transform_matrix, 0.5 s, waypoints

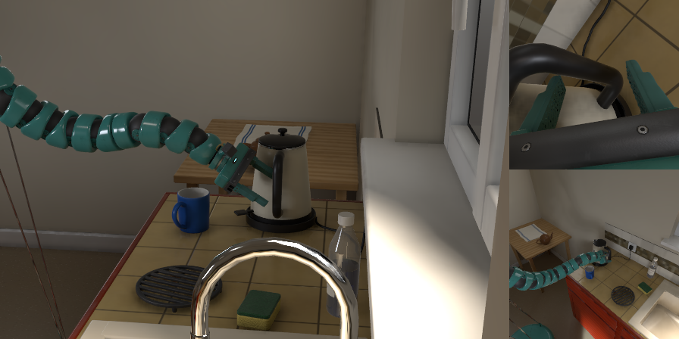R 891 -276 129, 85 -3 -53, -35 -78 -52, 67. Camera 1047 -1924 736, -11 94 -32, 99 12 0
matrix: 0.398 -0.346 0.850 0.891 -0.624 -0.781 -0.026 -0.276 0.672 -0.520 -0.527 0.129; gripper: 0.067

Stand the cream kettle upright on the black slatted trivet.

matrix: 0.399 -0.347 0.849 0.922 -0.624 -0.781 -0.026 -0.278 0.672 -0.519 -0.528 0.115
